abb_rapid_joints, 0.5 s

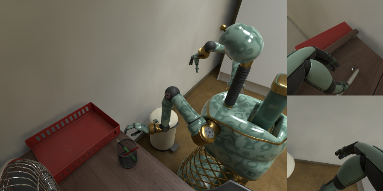R joints 158 45 68 107 103 105 -95, 349 -217 304, 0 0 -100, 81 -59 0, 81, tips 13 -10 103, 18 89 104, 3 90 105. L joints 119 -14 -6 128 54 81 15, 419 312 88, 52 55 -65, -44 -48 -76, 36, tips 13 -15 105, 18 -63 105, 4 -64 105. Torso joints 394. Camera -29 650 819, 53 -55 -64, -74 -68 -3
T_ROB_R: MoveAbsJ [157.6,45.0,68.0,106.7,103.1,105.0,-94.6], vmax, fine, tool0;
T_ROB_R: g_MoveTo 80.6;
T_ROB_R: Set_thumb [12.6,-10.3,103.3];
T_ROB_R: Set_index [17.8,89.0,104.3];
T_ROB_R: Set_middle [3.4,89.6,105.3];
T_ROB_L: MoveAbsJ [119.3,-14.3,-6.1,127.8,54.1,81.2,14.9], vmax, fine, tool0;
T_ROB_L: g_MoveTo 35.7;
T_ROB_L: Set_thumb [12.6,-15.2,104.6];
T_ROB_L: Set_index [17.7,-63.4,105.5];
T_ROB_L: Set_middle [3.5,-63.5,105.1];
Set_torso [394.4];

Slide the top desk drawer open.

T_ROB_R: MoveAbsJ [157.7,45.0,68.1,106.4,103.2,105.2,-94.8], vmax, fine, tool0;
T_ROB_L: MoveAbsJ [108.8,-6.4,-9.4,114.4,51.3,81.7,11.1], vmax, fine, tool0;
T_ROB_L: g_MoveTo 35.3;
T_ROB_L: Set_thumb [12.8,-15.4,104.7];
T_ROB_L: Set_index [17.7,-62.6,105.6];
T_ROB_L: Set_middle [3.6,-63.1,105.3];
Set_torso [392.9];
